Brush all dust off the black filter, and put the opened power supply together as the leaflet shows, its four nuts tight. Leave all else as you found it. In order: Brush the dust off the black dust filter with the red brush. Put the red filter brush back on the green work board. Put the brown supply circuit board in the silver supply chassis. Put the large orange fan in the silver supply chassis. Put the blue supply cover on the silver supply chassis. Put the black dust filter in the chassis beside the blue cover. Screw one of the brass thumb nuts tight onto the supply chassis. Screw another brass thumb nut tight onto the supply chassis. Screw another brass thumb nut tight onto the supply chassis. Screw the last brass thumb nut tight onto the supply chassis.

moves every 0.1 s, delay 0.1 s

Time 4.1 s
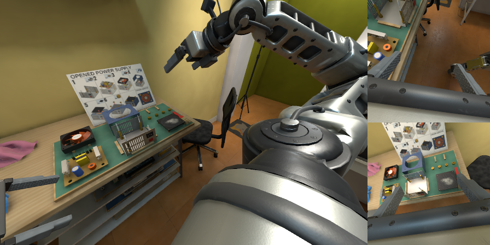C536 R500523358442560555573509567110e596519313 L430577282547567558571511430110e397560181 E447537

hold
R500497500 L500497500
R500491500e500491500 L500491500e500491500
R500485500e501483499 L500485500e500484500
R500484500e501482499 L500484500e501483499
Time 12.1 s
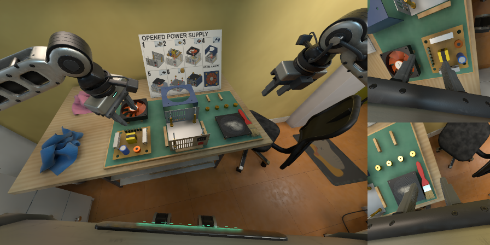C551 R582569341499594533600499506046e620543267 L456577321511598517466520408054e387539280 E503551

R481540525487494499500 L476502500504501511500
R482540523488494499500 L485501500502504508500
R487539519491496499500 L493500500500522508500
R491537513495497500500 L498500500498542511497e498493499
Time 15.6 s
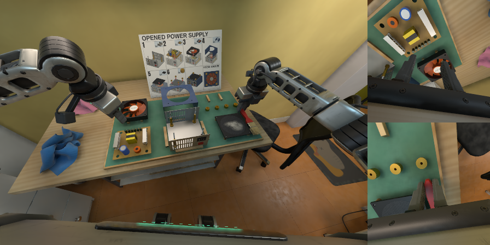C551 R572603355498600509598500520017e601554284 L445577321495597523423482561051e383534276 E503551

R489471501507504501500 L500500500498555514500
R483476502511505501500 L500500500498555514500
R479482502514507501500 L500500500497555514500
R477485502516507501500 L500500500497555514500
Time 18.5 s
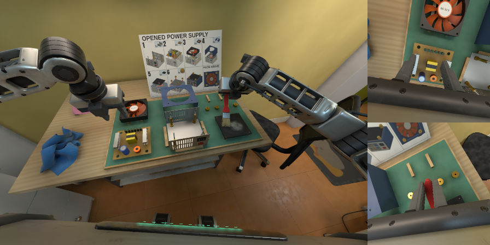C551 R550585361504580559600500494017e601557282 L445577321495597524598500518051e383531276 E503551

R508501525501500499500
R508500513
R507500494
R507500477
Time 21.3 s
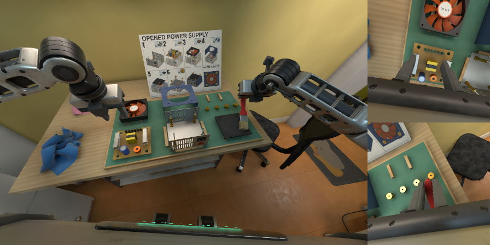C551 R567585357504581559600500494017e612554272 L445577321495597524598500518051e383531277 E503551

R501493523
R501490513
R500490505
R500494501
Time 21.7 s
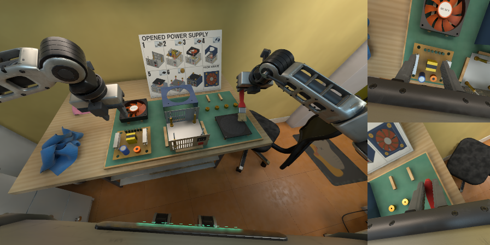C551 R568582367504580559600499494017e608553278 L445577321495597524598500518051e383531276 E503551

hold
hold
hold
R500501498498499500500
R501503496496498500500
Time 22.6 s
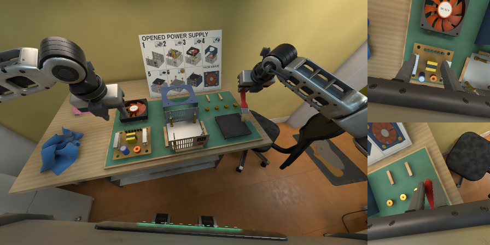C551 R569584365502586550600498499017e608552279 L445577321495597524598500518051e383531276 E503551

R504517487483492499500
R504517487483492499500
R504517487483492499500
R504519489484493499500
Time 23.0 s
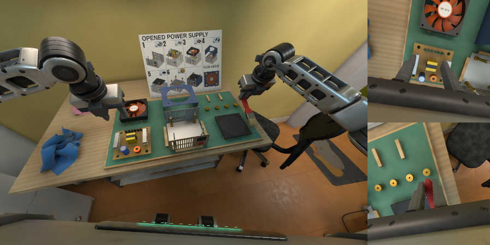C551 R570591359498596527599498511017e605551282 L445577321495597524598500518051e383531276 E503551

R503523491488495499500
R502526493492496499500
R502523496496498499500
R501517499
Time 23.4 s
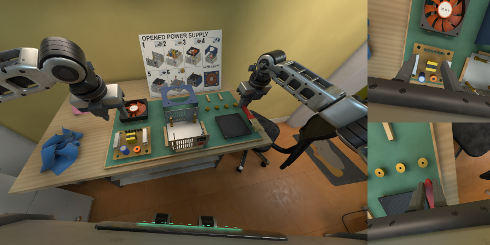C551 R572600355498600509598500520017e602552285 L445577321495597524598500518051e383531276 E503551

R500509500
R500503500500500500500
hold
hold
R500501500
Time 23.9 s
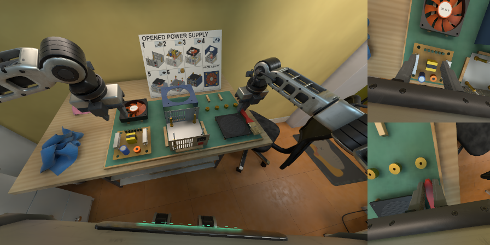C551 R572605355498600508598500520017e601553284 L445577321495597524598500518051e383531276 E503551

R500503500
R500506500
R500507500
R500506500
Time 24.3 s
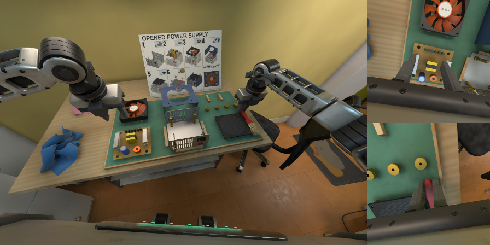C551 R572607355498600508598500520017e601554284 L445577321495597524598500518051e383531276 E503551

R500504500
R500502500
hold
hold
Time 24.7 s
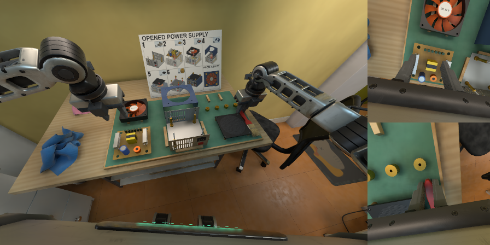C551 R572608355498600508598500520017e601555284 L445577321495597524598500518051e383531276 E503551

R500500500499500500516
hold
hold
hold
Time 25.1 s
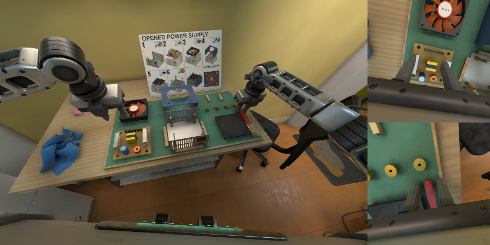C551 R572608355498600507598500520033e600555284 L445577321495597524598500518051e383531276 E503551

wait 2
R500495500 L501503498
R499489500501500500503 L504508496
R496478502502500501500 L507515493
R492468503503500501507 L510521491
R487460504505501501500 L511523490
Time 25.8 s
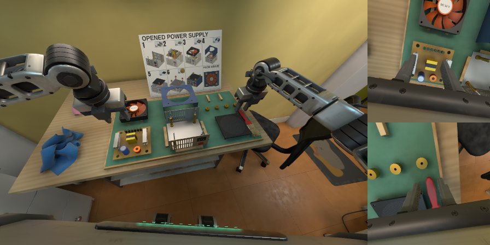C551 R571603355498600509598500520036e601553285 L446581320495597523598501518051e383532277 E503551

R482456505506501501508 L511523490
R479455507507500502500 L508517492
R478455507508500502506 L505511495e502501503
R478454507508501501500 L503505498500500499500
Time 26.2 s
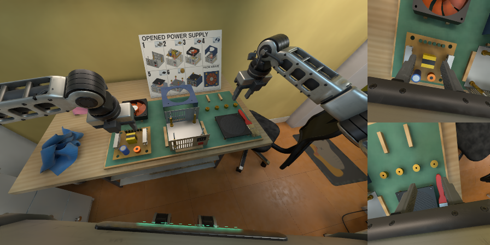C551 R564585358496598517598500520051e601547287 L450590316495597523598501519051e385536279 E503551

R478454507508501501504
R477454508508500502500 L499500500
R478455507508500502503
R479457507508500502500 L500500500
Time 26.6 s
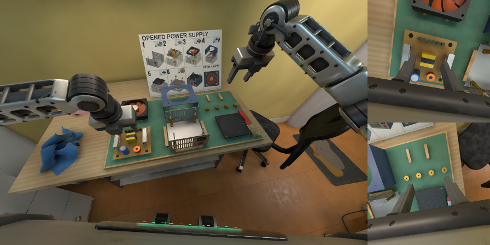C551 R556568360495596528598500519061e598541291 L451591315496597523598500519051e385536279 E503551

R482462506507500501500
R487473504505500501500
R492483503503500501500
R497492502
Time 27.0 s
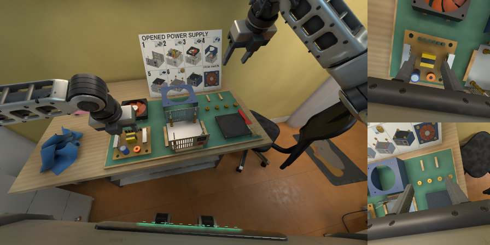C551 R548551363493592538598500519064e594534295 L451591315496597523598500519051e385536279 E503551

hold
hold
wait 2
L500503500
L500507500
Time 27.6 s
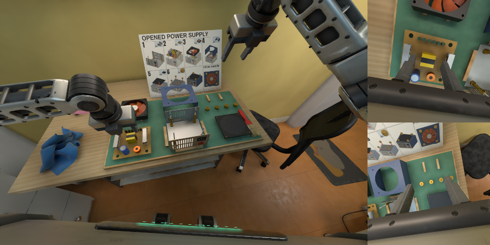C551 R546548364492592539598500519064e593533296 L451591315496597524598500519051e385536279 E503551

L500514500
L500518500
L500519500
L500518500
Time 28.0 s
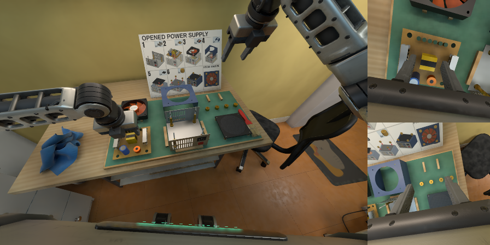C551 R546548364492592539598500519064e593533296 L451597315496597523598500519051e385538279 E503551

L500513500
L500508500
L500504500
hold
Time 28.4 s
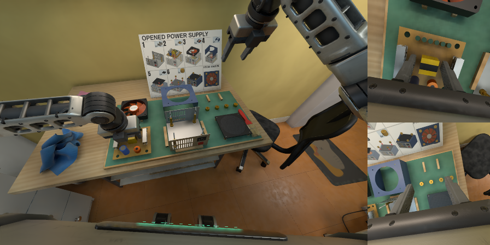C551 R547548364492592539598500519064e593533296 L451602315496597523598500519051e386540278 E503551

hold
L500499500500500500460
L500499500500500500460
L500500500500500500460
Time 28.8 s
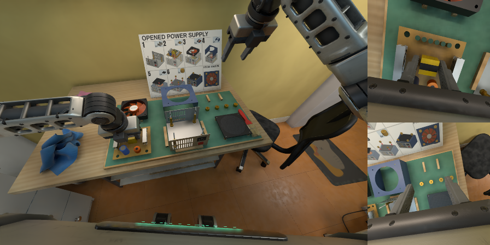C551 R547548364492592539598500519064e593533296 L451602315496597523598500519031e386540278 E503551

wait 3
L500497500
L501493500
L504483501
L508473502
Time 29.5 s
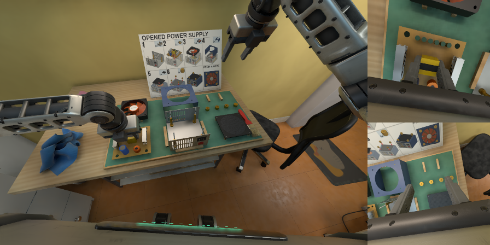C551 R547548364492592539598500519064e593533296 L451600315496597523598500519032e386540278 E503551

L514463503
L520459504
L524458505
L527461506
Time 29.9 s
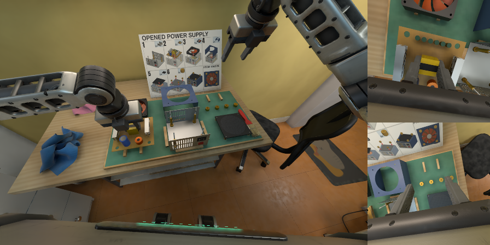C551 R547548364492592539598500519064e593533296 L458585316496597523598500518032e389536284 E503551

L532469507
L538478509
L543488510e540493530
L547495511e544496528
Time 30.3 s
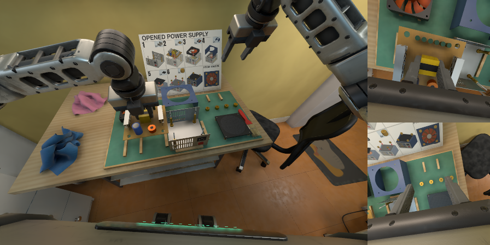C551 R546548364492592539598500519064e593533296 L472574320496597523598500519032e402532297 E503551

L549501511e548499525
L549504510e548500521
L545505510
L539507508
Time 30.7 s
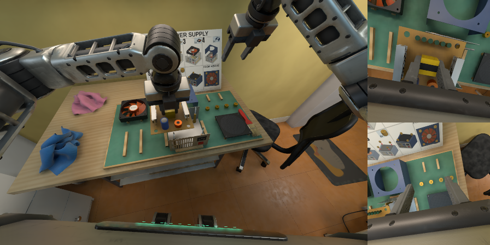C551 R547547364492592539598500519064e593532296 L493574324495597523598500519032e422530307 E503551

R499499499 L528506506
L517504504
L508502502
hold
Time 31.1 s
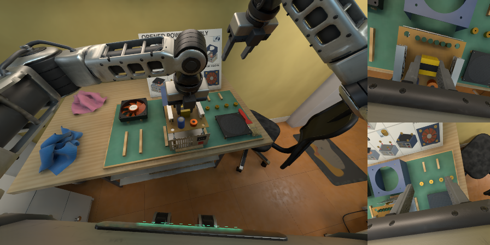C551 R546547363492592539598500519064e593533296 L503576326496597523598500519032e434531310 E503551

hold
R500500500
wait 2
L500500499
L500503499
L500509500
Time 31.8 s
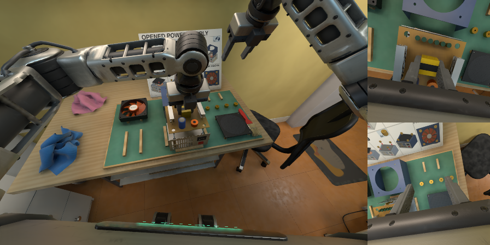C551 R546547363492592539598500519064e593533296 L504577326496597523598500519032e434531310 E503551

L500514500499500500500
L499518500
L499519500
L500519500
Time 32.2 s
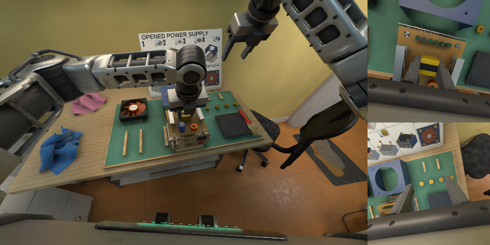C551 R546547363492592539598500519064e593533296 L503584326496597523598500519032e434534310 E503551

L500516500
L500516499
L500516499
L500517499
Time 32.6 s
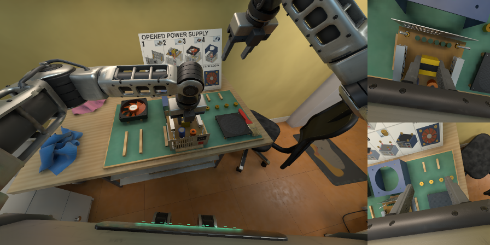C551 R546547363492592539598500519064e593533296 L504592326496597523598500519032e434539309 E503551

L500518500
L500517500
L500514499
L500508499
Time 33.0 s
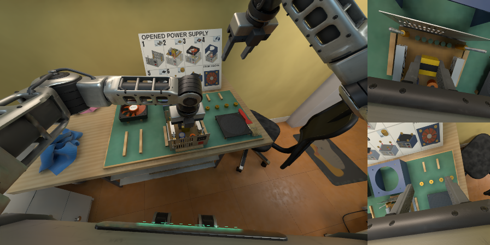C551 R546547363492592539598500519064e593533296 L503600326496597523598500519032e434543309 E503551

L500503500
hold
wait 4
L501498499
hold
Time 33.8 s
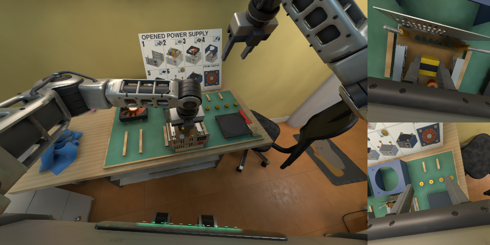C551 R546547363492592539598500519064e593533296 L503601326496597523598500519032e434544308 E503551

hold
hold
L500500500500500500518
hold
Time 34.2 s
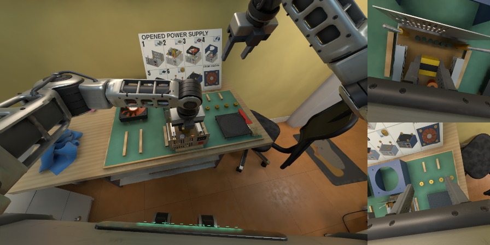C551 R546547363492592539598500519064e593533296 L504601326496597523598500519032e434544308 E503551

hold
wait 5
L499501500
hold
hold
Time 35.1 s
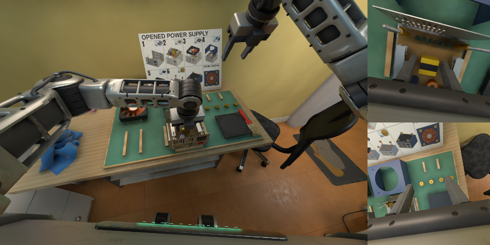C551 R546547363492592539598500519064e593533296 L504601326496597523598500519050e434544308 E503551

hold
L500495500
L500488500
L500477500
L499469499
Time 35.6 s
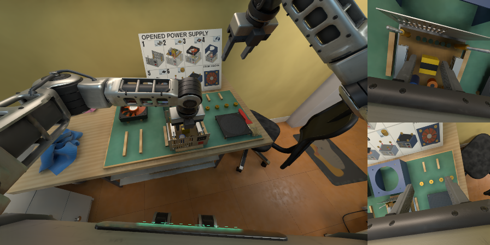C551 R546547363492592539598500519064e593533296 L504599326496597523598500519050e434543309 E503551

L492467499501501500500
L482473498502502500503
L468483496502503500500
L458493495503505501500
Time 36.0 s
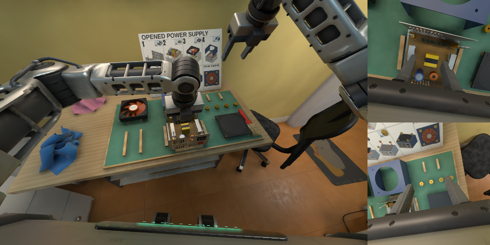C551 R546547363492592539598500519064e593533296 L501588326496597524598500518050e430537309 E503551

L452500497504505501500
L451503501504505500500
L452505510504505500500e453494473
L455506521504506501503
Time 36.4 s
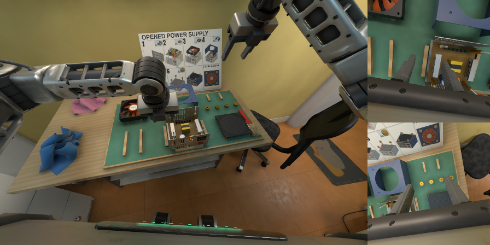C551 R546547363492592539598500519064e593533296 L483585325498596529599499511053e410536302 E503551

L459506530504506501500
L460507534504505501500
L460507537504505500500
L461507537504506500500
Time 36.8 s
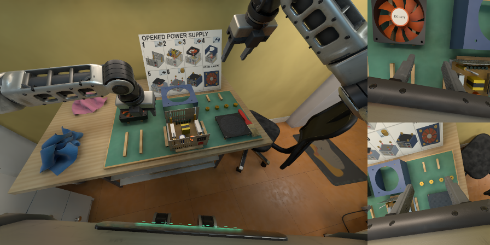C551 R546548363492592539598500519064e593533296 L463589336500593535600499502056e395534291 E503551

L464506534504505500500
L468505530504504501503
L476503522503503501500
L486502514502502500500
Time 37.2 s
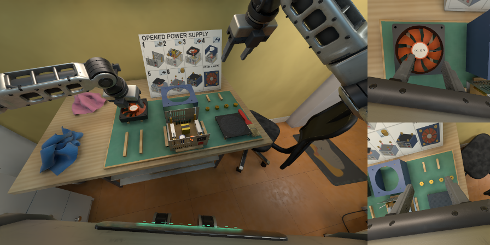C551 R546548363492592539598500519064e593533296 L447592351502591540600500495057e389535285 E503551

L494501506
L498500502
hold
hold
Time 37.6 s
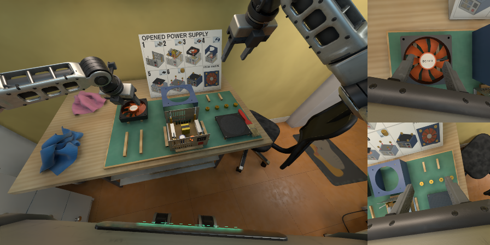C551 R546548363492592539598500519064e593533296 L443592355503591542600500493059e388535284 E503551

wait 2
L500503500
L500506500
L500511500500501500500
L501514500
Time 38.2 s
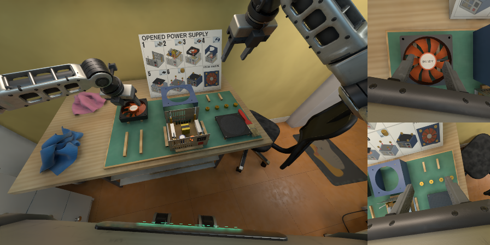C551 R546548363492592539598500519064e593533296 L443593355503591542600500493059e389535284 E503551

L500515500
L500514500
L500511499
L500506500
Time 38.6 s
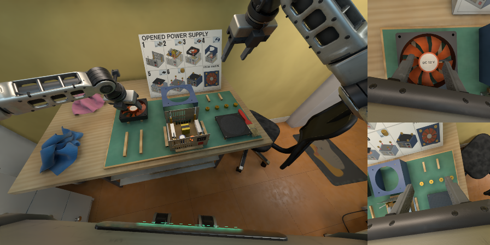C551 R546548363492592539598500519064e593533296 L444599355503591542600500492059e389537284 E503551

L500502500
L500501500
L500500500500500500460
L500500500500500500460
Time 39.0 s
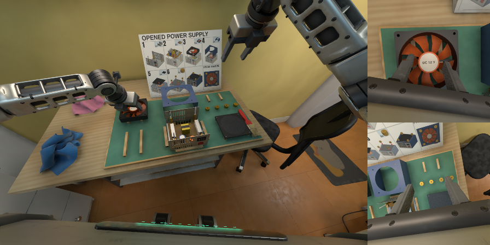C551 R546548363492592539598500519064e593533296 L444601355504591542600500492059e389538284 E503551

L500500500500500500460
L500500500500500500490
L500500500500500500490
L500500500500500500490
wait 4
L500497500
L502492499
L507483497
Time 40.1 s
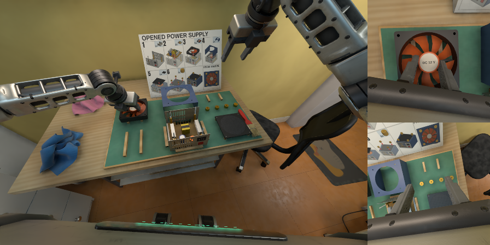C551 R546548363492592539598500519064e593533296 L444601355504591542600500492041e389538284 E503551

L515475493
L525469488
L534466483
L538465481e514487517
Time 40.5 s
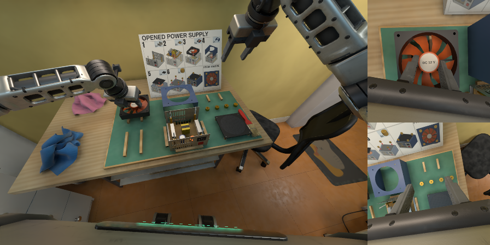C551 R546548363492592539598500519064e593533296 L450591352504591542600500492041e390535285 E503551

L539465481e518484520
L540467480
L541471480
L543480479
